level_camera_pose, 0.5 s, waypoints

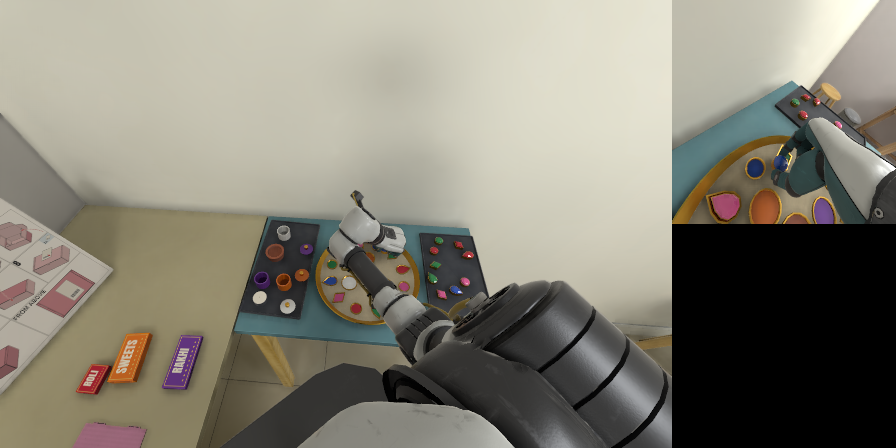R 149 730 515, -3 99 16, 98 0 18, 11, tips 15 28 124, 15 64 126, 6 45 63, -10 42 56, -22 42 51. Base. Head -36 50. Camera 1547, 0 77 64, 100 0 0
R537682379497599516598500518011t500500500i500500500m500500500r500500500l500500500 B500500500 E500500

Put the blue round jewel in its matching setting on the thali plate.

R532684386497599517598500518000t501513497i502487496r499501499
